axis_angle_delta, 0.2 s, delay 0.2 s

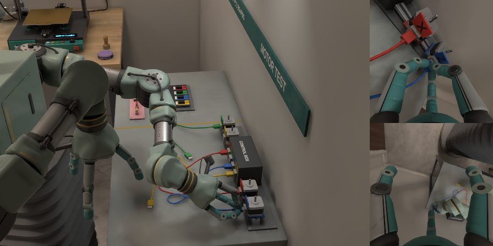R 380 -245 296, 0 0 -100, 0 100 0, 142, tips 0 -82 147, 71 41 147, -71 41 147. L 665 -19 51, 81 14 -57, 56 10 82, 4, tips 0 2 144, 13 -6 144, -12 -6 145. Base. Camera 650 -931 914, -11 83 -55, 99 13 -1

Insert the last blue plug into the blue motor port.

right position: 0.1 0.0 0.0; rotation: -0.62 0.78 -0.02 0.1
left position: 0.4 0.4 0.2; rotation: 0.39 -0.55 0.74 0.4; gripper: 0.0; thumb: 0.0 -0.2 -0.1; index: -2.4 0.6 -1.4; middle: 2.5 0.6 -1.5
base: 0.0 0.0 0.0
